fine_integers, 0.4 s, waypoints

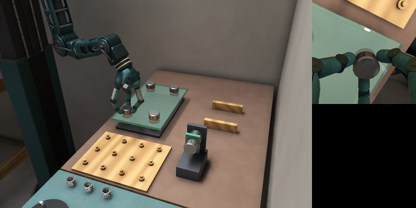R 435 -125 77, -3 -9 -100, -99 13 2, 37, tips 0 -23 151, 26 15 153, -24 14 152. Base. Camera 863 -925 619, -32 80 -51, 94 35 -3
43483,-12533,7660,20148,-22967,783,3676,0,-2277,15148,2582,1491,15303,-2378,1373,15166,0,0,0

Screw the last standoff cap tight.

43159,-12517,7625,20161,-22828,683,6184,0,-3937,15211,3282,1891,15302,-3612,2050,15229,15,-1,4
